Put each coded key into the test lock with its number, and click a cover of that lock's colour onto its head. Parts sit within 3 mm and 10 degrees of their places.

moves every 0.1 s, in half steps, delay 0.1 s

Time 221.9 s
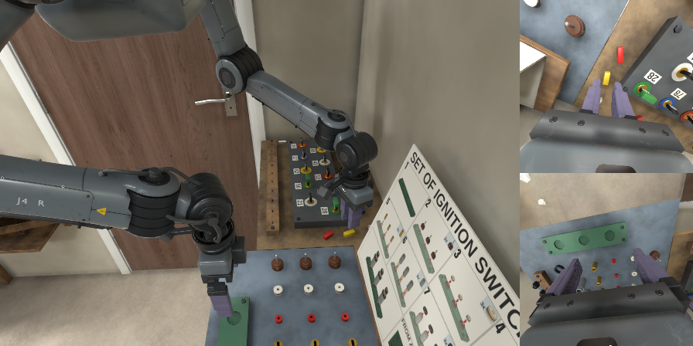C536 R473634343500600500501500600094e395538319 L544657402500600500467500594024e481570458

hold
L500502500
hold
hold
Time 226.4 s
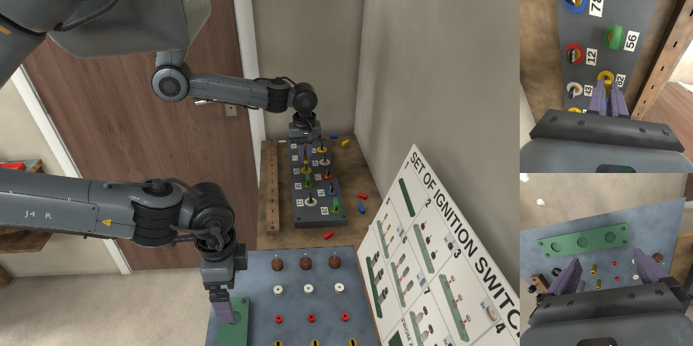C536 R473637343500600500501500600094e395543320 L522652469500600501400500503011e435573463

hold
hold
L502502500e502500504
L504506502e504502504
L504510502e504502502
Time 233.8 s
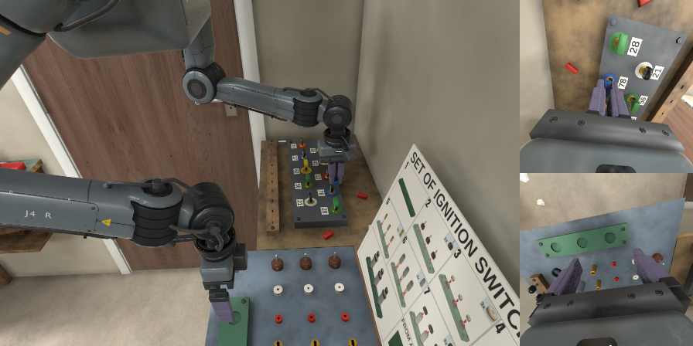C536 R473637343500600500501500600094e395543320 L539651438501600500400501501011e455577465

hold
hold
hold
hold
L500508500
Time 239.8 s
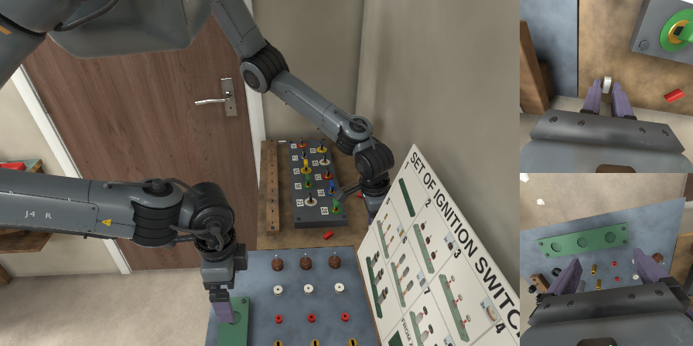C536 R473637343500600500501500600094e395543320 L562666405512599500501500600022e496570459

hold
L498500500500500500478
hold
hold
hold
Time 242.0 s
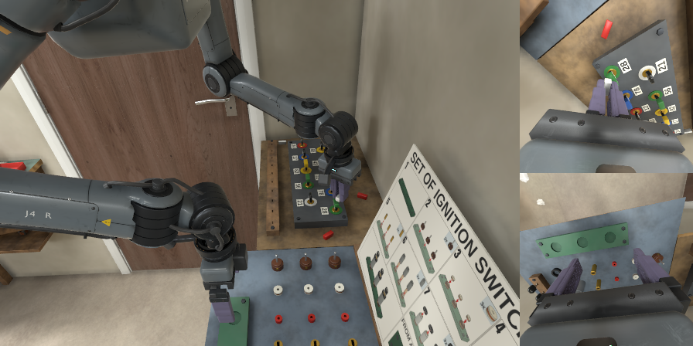C536 R473637343500600500501500600094e395543320 L539649420508599509423501564011e469577472

L449500533502444500500
L451502532500444500500
L451502532500444500500
L456508526500452500500
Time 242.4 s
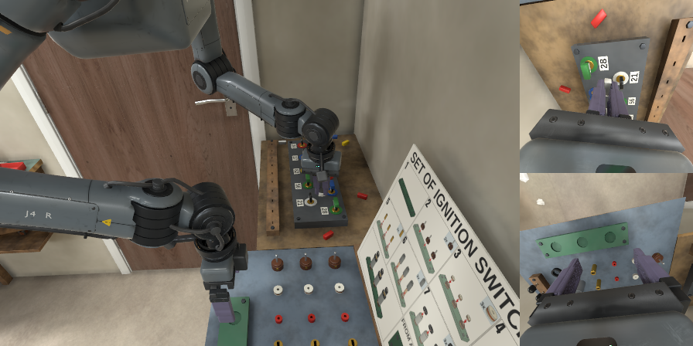C536 R473637343500600500501500600094e395543320 L528649427504599511403501525011e460576477

L468514519502464500500
L483510512502480500500
hold
hold
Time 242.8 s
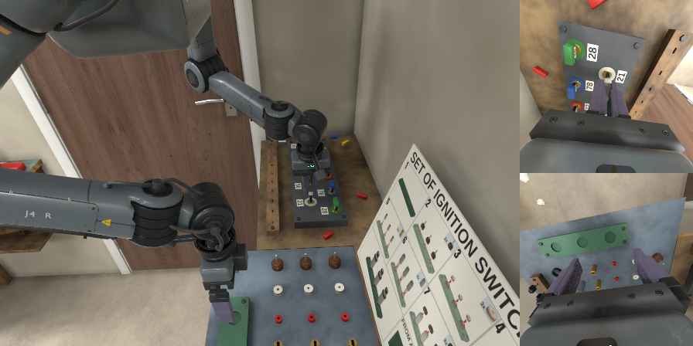C536 R473637343500600500501500600094e395543320 L522651430501599513400501502011e455575480

hold
hold
L500510500
L502518500
L500520498
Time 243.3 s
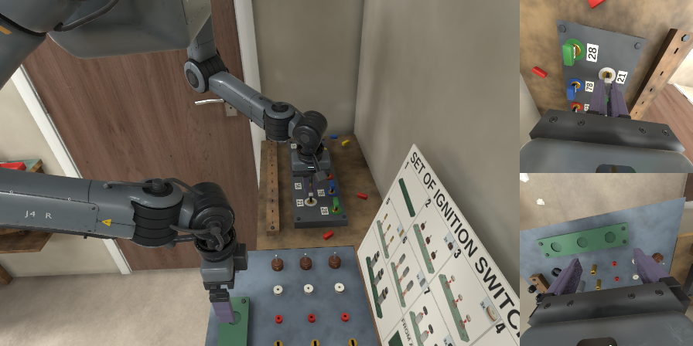C536 R473637343500600500501500600094e395543320 L522652431501599513400501503011e455575480

L500518500
L500516500
L500520502
L498520502
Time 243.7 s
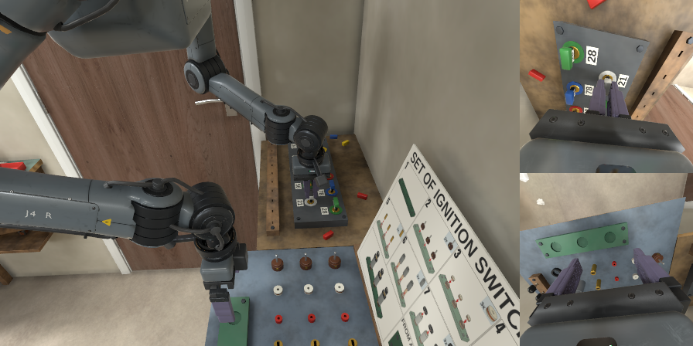C536 R473637343500600500501500600094e395543320 L522655430501599513400501503011e455576478

L498516502
L498500502
L498486502
L498484500
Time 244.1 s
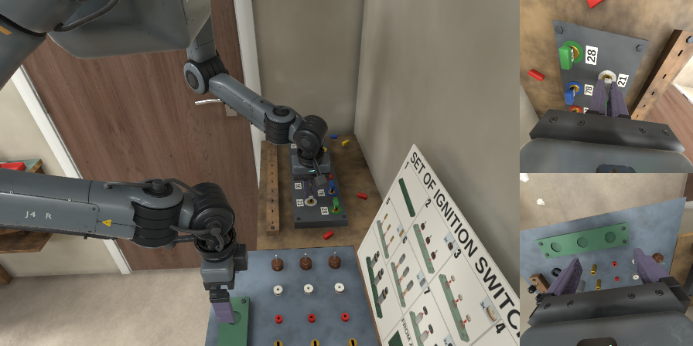C536 R473638343500600500501500600094e395543320 L522654430501599513400501503011e454576479

L500492500
R500500500
hold
hold
L500508500
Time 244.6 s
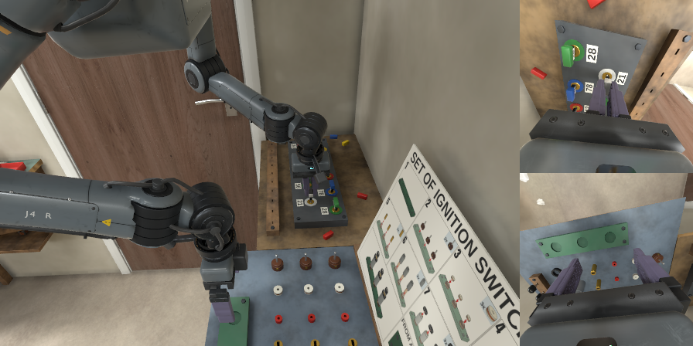C536 R473637343500600500501500600094e395543320 L522653430501599513400501503011e455576479

L500514500498500500511
L500510500
L500504500500500500500
hold
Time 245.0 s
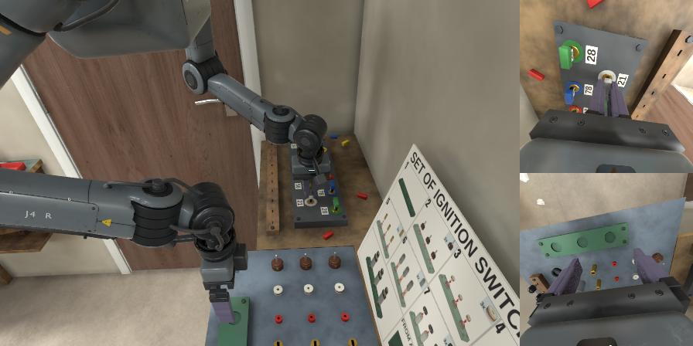C536 R473637343500600500501500600094e395543320 L522654430501599512400501503018e454576478

L500496500
L500470496500506500500
L503448490500514500511
L508462477498530500500
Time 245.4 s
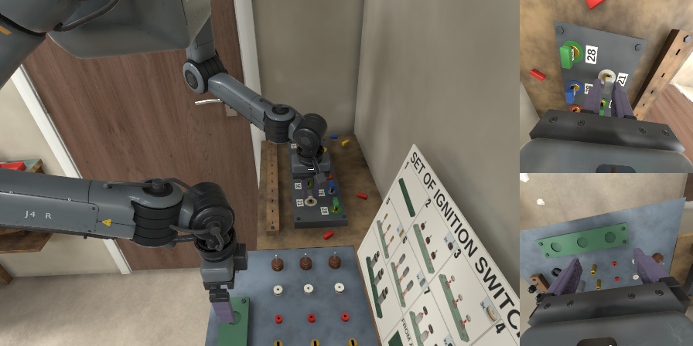C536 R473637343500600500501500600094e395543320 L522652430501599512400501505022e454576479

L511488463496548502500
L510500455494556503500
L512500457494556503500
L512500459496556502500
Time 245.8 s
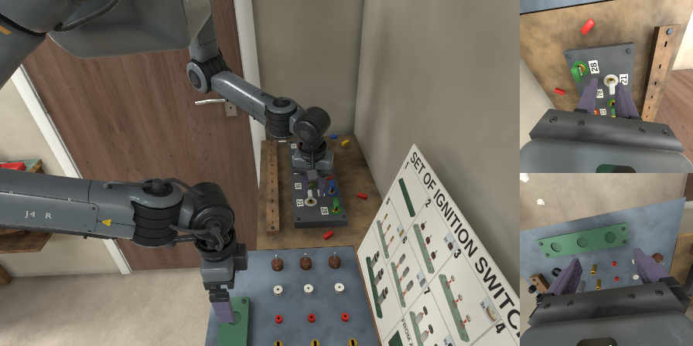C536 R473637343500600500501500600094e395543320 L524647423504600509407500536033e457576478

L512500457496556502500
L512500457494556505500
L512500459494556505500
L512500459496556504500
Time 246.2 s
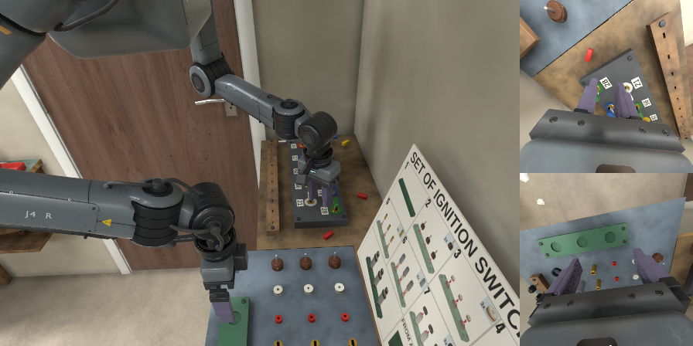C536 R473637343500600500501500600094e395543319 L527647413504600503431500573033e459577472

L512502457498556504500e532502471
L511524461498552504500
L511548467498544504500
L504558478498528504500
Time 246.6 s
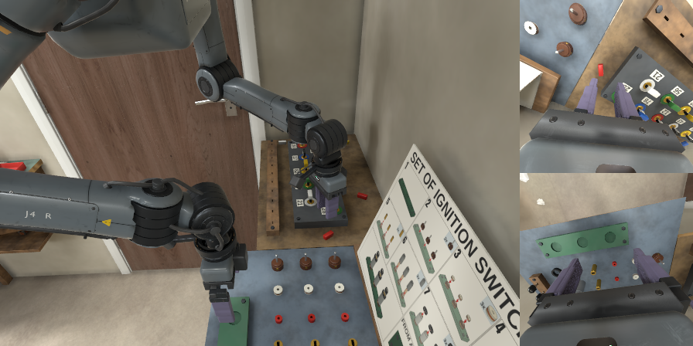C536 R473637343500600500501500600094e395543319 L530649404502600501468500595033e466577466

L503554492
L500532500500502500500
hold
L500500500
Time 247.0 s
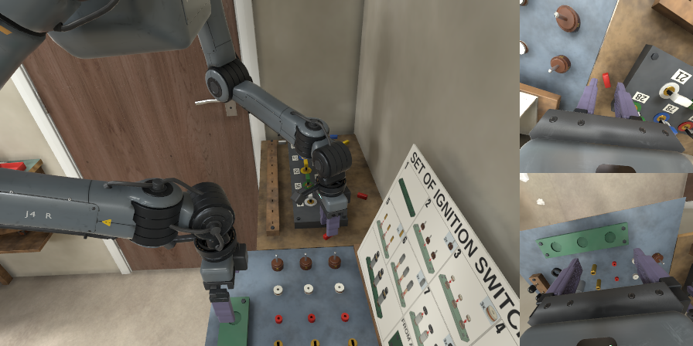C536 R473637343500600500501500600094e395543319 L530660401500600500480500598033e472577463

hold
L500504500
L500516500
L500528500
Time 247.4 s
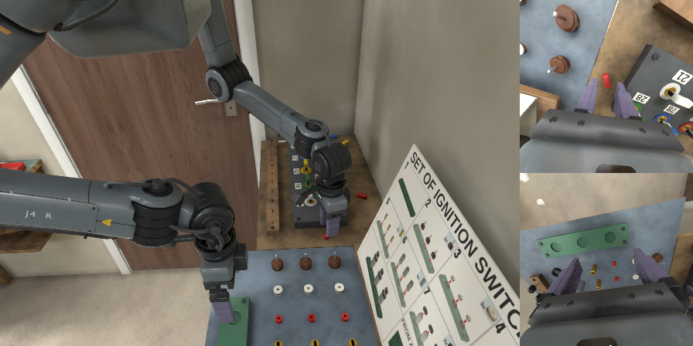C536 R473637343500600500501500600094e395543320 L530661401500600500480500598033e472577463

L500532500
L500530500
L500518500
hold
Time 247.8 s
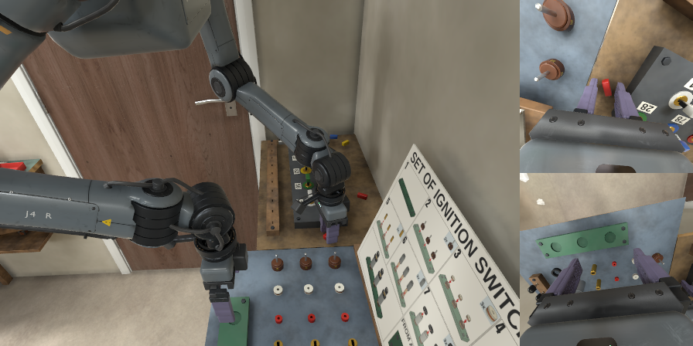C536 R473637343500600500501500600094e395543320 L530667401500600500480500598033e474577462

hold
L500500502500500500467
hold
hold
hold
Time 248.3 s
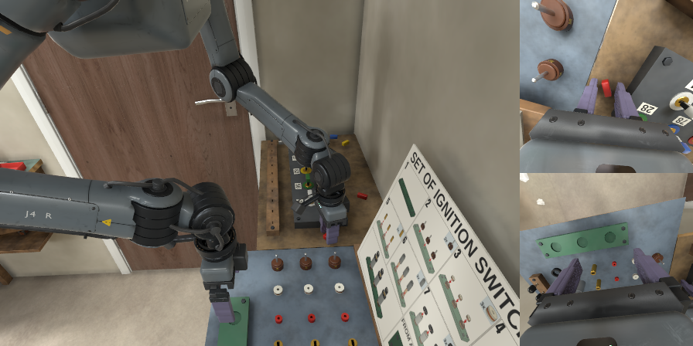C536 R473637343500600500501500600094e395543320 L530668401500600500480500598026e475577462

hold
hold
hold
hold
L500466500
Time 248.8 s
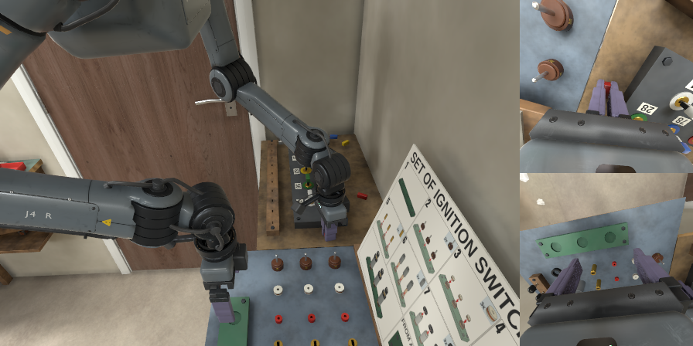C536 R473637343500600500501500600094e395543320 L530668401500600500480500598011e474577462

L500432502500498500500
L501418516500488500500
L505420534500478500500
L509446557500462500500
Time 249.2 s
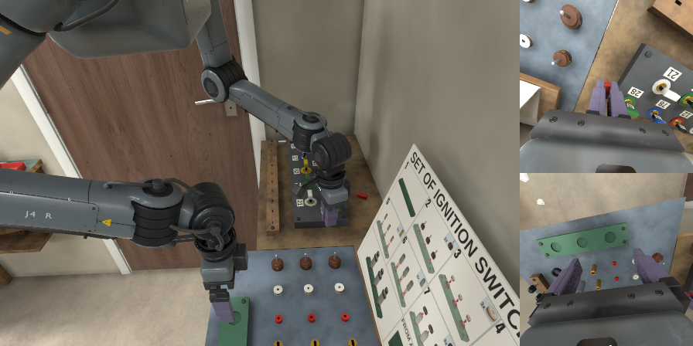C536 R473637343500600500501500600094e395543320 L531653404501600499474501597011e469577464

L511476577500448500500
L511494585502442502500
L513500585502442500500
L515500583500442500500
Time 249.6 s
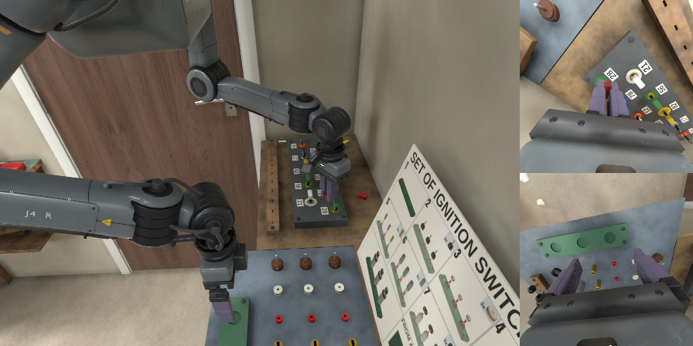C536 R473637343500600500501500600094e395543320 L533648420500600500439500579011e459577467

L513500583500444500500
L513500581502444500500
L513500583502442500500
L513500585500442500500
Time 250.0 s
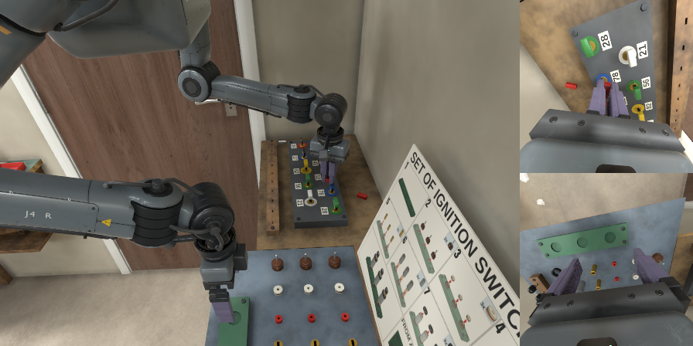C536 R473637343500600500501500600094e395543320 L536648439500600500411500545011e452577467

L513504581500446500500
L512516567502454500500
L509524551502464500500
L504516528502482500500
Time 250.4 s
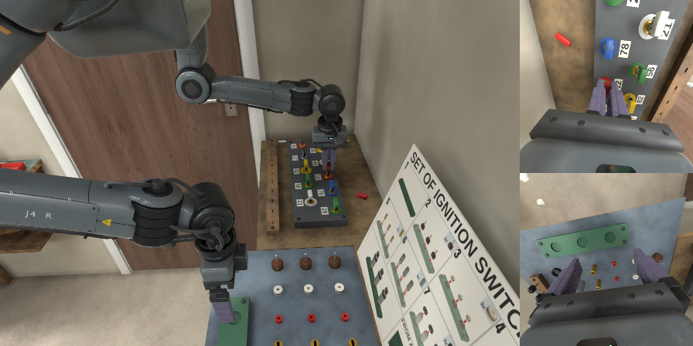C536 R473637343500600500501500600094e395543320 L539650456500600500400500508011e450577464

hold
L500500500500500498500
L500500500
hold
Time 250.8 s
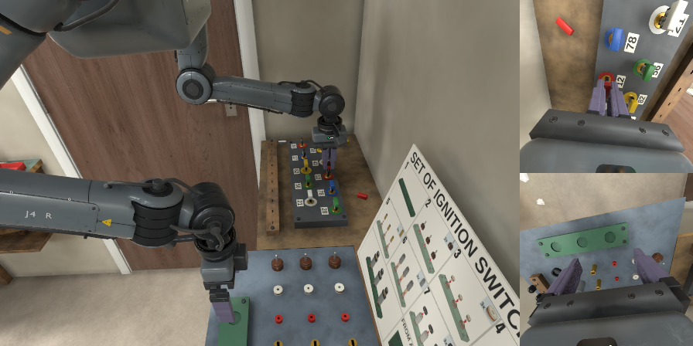C536 R473637343500600500501500600094e395543320 L539652458500600500400500503011e451577464

hold
L502508500
L500516500e507500507
L500520498
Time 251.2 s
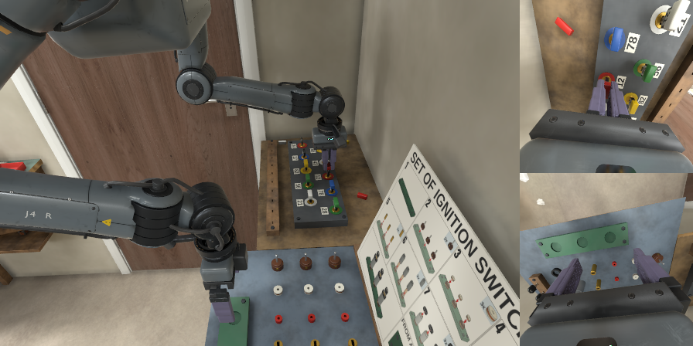C536 R473637343500600500501500600094e395543320 L539653458500600500400500503011e451577463

L500520500500500500500
L500518500
L498518500
L496518500
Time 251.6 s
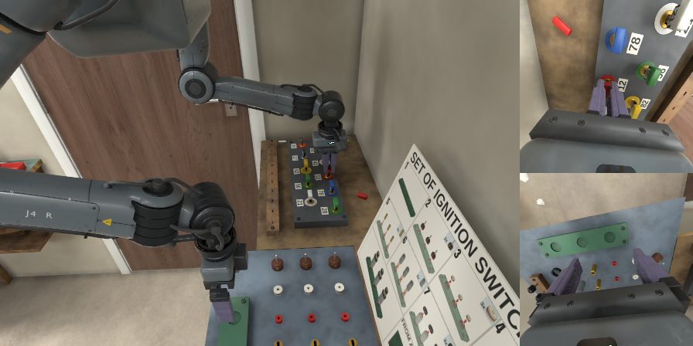C536 R473637343500600500501500600094e395542320 L539655458500600500400500503011e452577465

L496514498
L496500498
L498486498
L500484500
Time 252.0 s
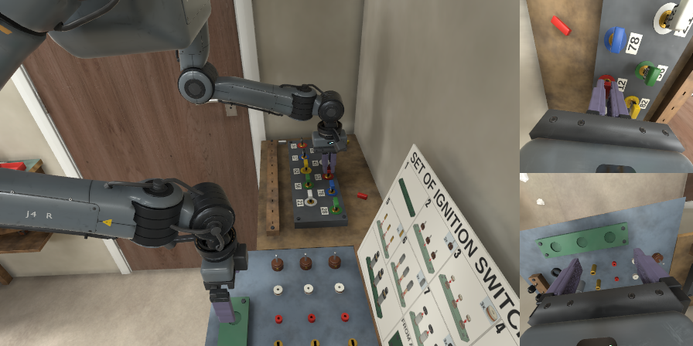C536 R473638343500600500501500600094e395543320 L539655458500600500400500502011e452577465

hold
hold
hold
hold
L500508498
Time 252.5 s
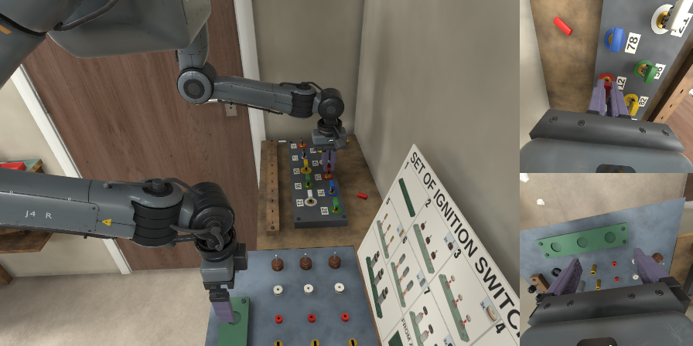C536 R473637343500600500501500600094e395543320 L539653458500600500400500503011e451577464

L500514498500500500511
L500510500
L500504500
hold
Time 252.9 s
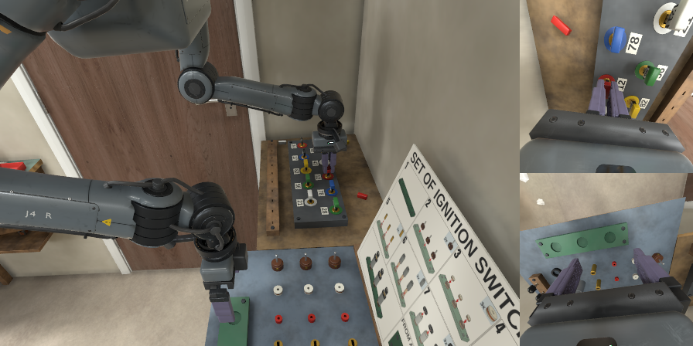C536 R473637343500600500501500600094e395543320 L539655458500600500400500503011e452577465

hold
hold
L500496498
L507470491
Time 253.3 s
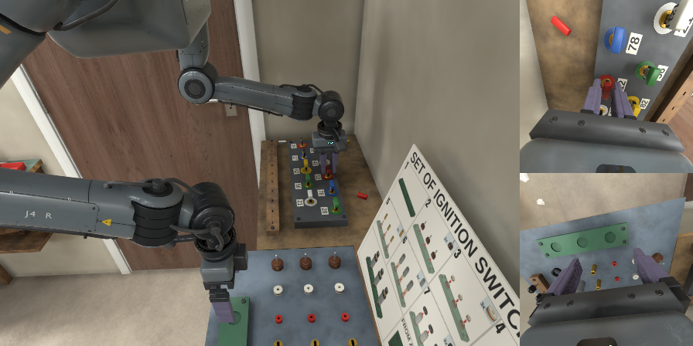C536 R473637343500600500501500600094e395543320 L539655458500600500400500503022e452577464

L519448482500502500518
L543462458500512500500
L561488438500526500500
L565498436500542500500
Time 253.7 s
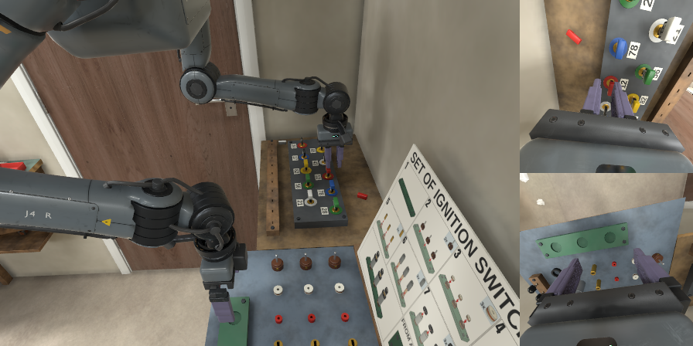C536 R473638343500600500501500600094e395543320 L544648453500600500400500507022e455577464

L555502445500554500500
L546520450500558500500
L540540454498552500500
L528552471498534500500
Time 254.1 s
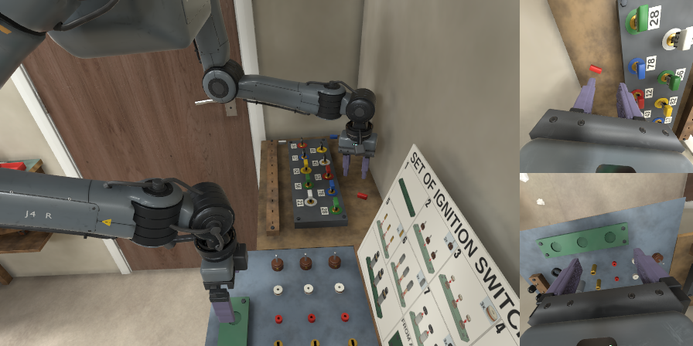C536 R473637343500600500501500600094e395542319 L557650440500600501410500544040e471577463

L511556489500514500500
L502536498
L500512500
hold
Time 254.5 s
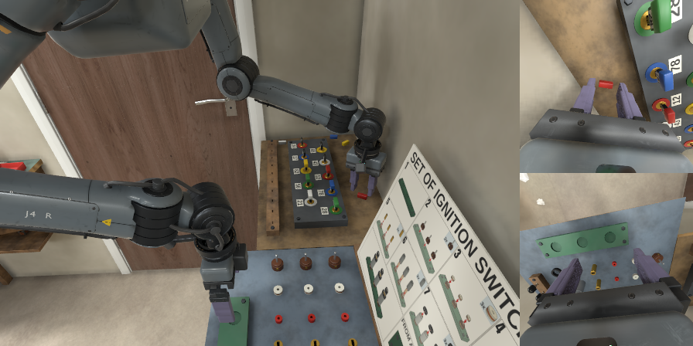C536 R473637343500600500501500600094e395543319 L560660436500600500418500557040e479576462

hold
hold
hold
L500514500
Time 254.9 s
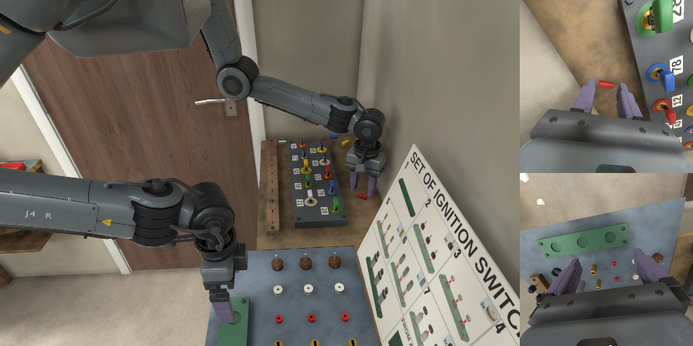C536 R473637343500600500501500600094e395543320 L560660436500600500418500557040e479576462

L500530500
L500534500
L502528500
L500516500
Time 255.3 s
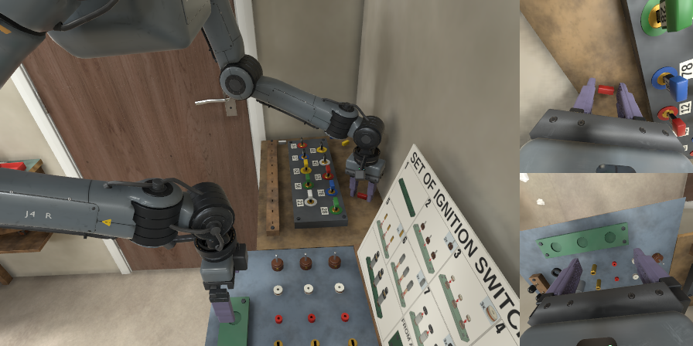C536 R473637343500600500501500600094e395543320 L560666436500600500418500557040e481575462

hold
hold
L500500500500500500460
hold
hold
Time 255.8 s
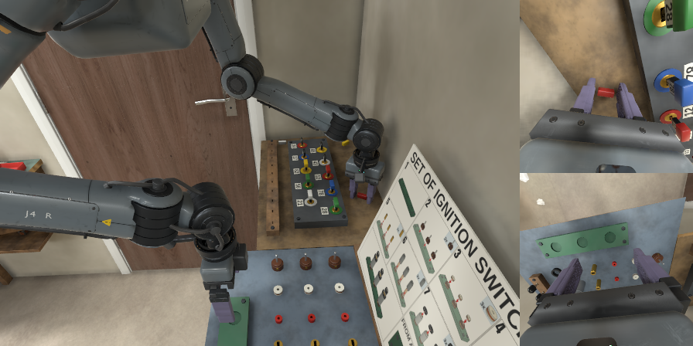C536 R473637343500600500501500600094e395543320 L560667436500600500418500557040e482575461

hold
hold
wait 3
L500466500
L498432502500502500500
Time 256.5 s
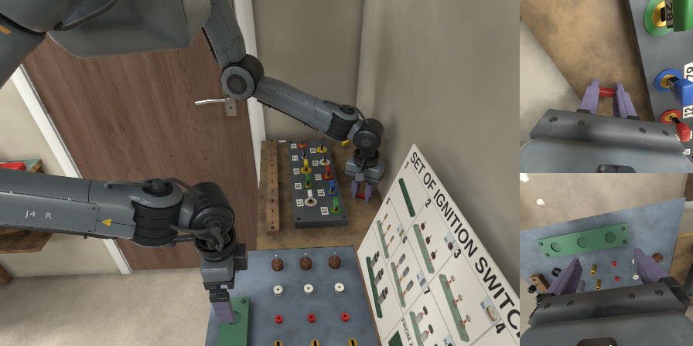C536 R473637343500600500501500600094e395543320 L560667436500600500418500557028e482575461

L491420515500508500500
L483424532500518500500
L467454561500536502500
L455486584500550502500
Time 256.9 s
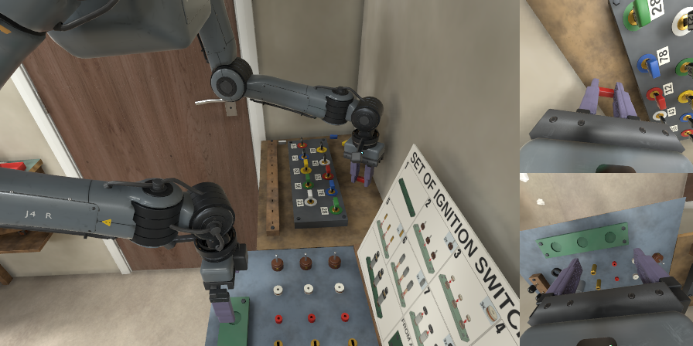C536 R473637343500600500501500600094e395543320 L558650441501600500425501566028e470577464

L450500595500554500500e450502530
L450502595502556500500
L450500595502556500500
L450500591500554500500
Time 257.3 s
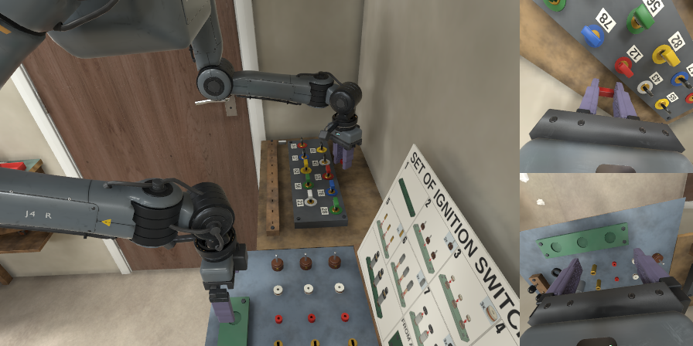C536 R473637343500600500501500600094e395543320 L548649459501600500454500589028e462577470

L450502591500552500500
L452502593500548500500
L452500593500534502500
L450500591500520502500
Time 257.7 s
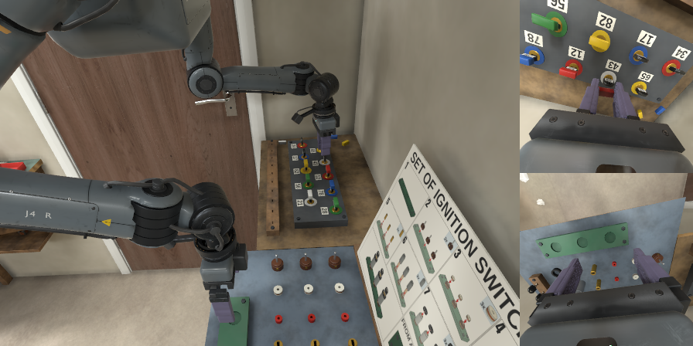C536 R473637343500600500501500600094e395543320 L537649480502600499493501600028e454576473

L452502591500510500500
L452502591
L459508578e483492536
L469514557
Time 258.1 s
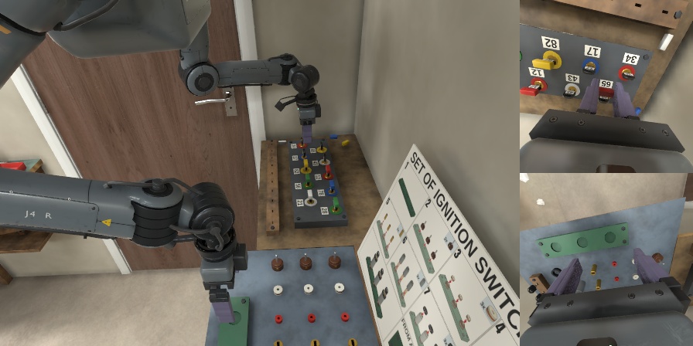C536 R473637343500600500501500600094e395543320 L526650500501600499503501600028e450575477

L483508532
L497502508
hold
hold
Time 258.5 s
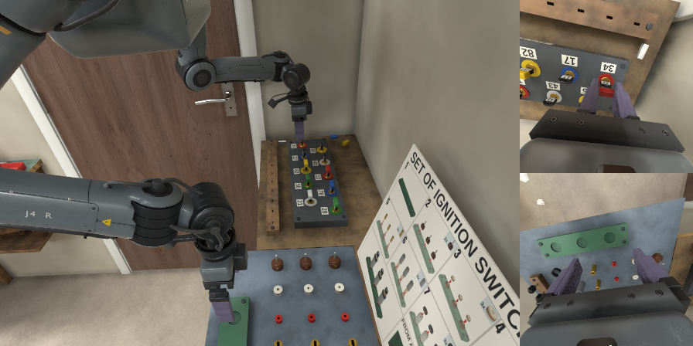C536 R473637343500600500501500600094e395543320 L522651508501600499502501600028e448574482

hold
L498502500
L498506500
L498510500
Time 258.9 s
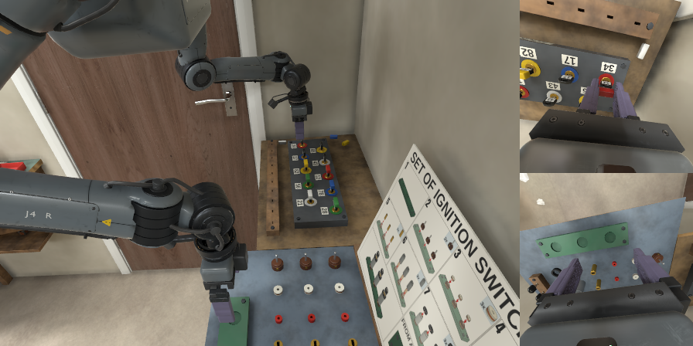C536 R473637343500600500501500600094e395543320 L522652508501600499502501600028e447574482

L500512500
L500516500
L500520498
L502518500
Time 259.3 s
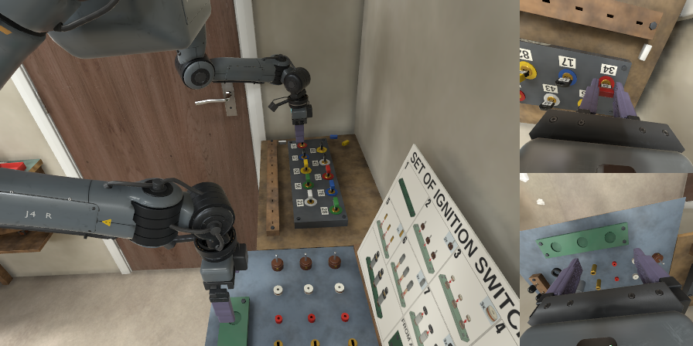C536 R473637343500600500501500600094e395543320 L521655508501600499502501600028e447573484

L500518498
L498518496
L498516496
L498500496
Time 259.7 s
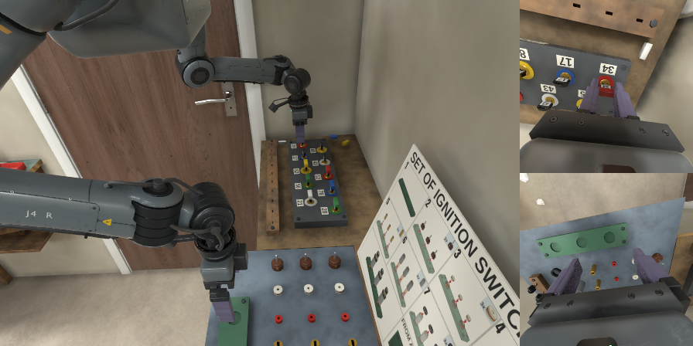C536 R473638343500600500501500600094e395543320 L522655508501600499503501600028e447573485

L498486496
L500484498
hold
L500498500500500500500
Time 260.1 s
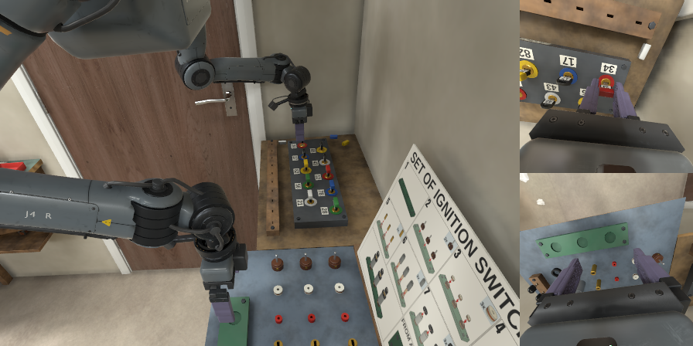C536 R473637343500600500501500600094e395543320 L522653508501600499502500600028e447574483

hold
hold
L500508500
L500516500500500500511
L500512500
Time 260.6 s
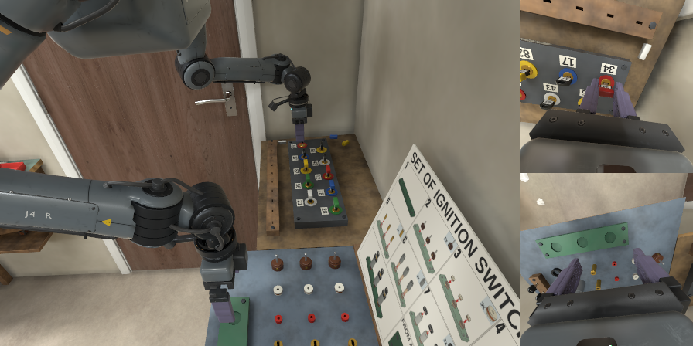C536 R473637343500600500501500600094e395543320 L522654508501600500502500600028e447573484

hold
hold
hold
hold
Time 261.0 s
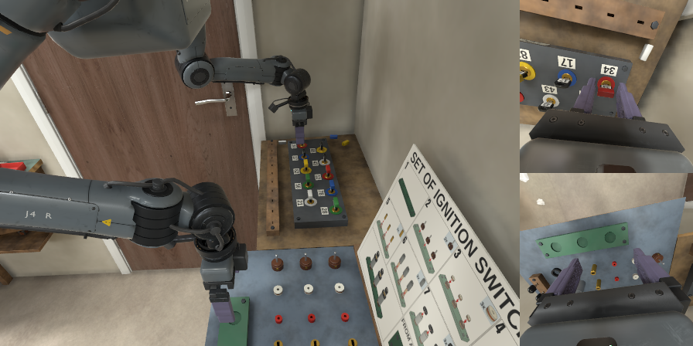C536 R473637343500600500501500600094e395543320 L522655508501600500502500600039e446573485

L500494500500500500484
L498472502
L493454509504502500500
L473464531512506501500
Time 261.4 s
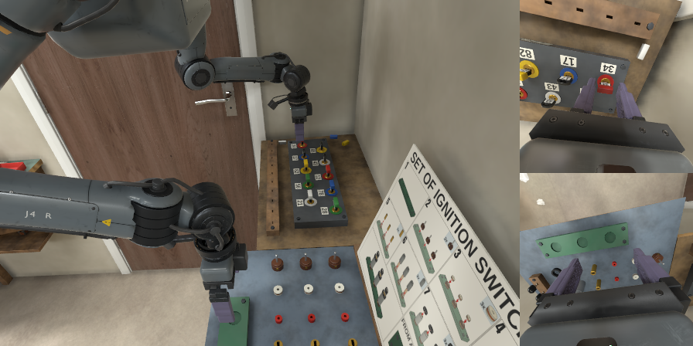C536 R473637343500600500501500600094e395543320 L521651508501600500503500600039e447574483

L450486553518510500500
L441496563520512500500
L445504559518512498500
L461526540514508499500
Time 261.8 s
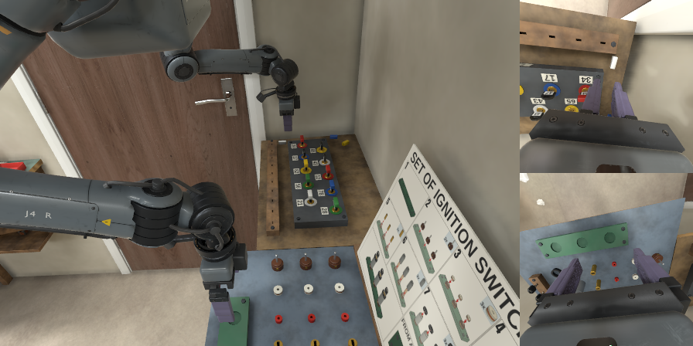C536 R473637343500600500501500600094e395543320 L510648521502599515511485598023e432566493

L476548522508504499500
L491552511504502500500
L496542504
L500524500
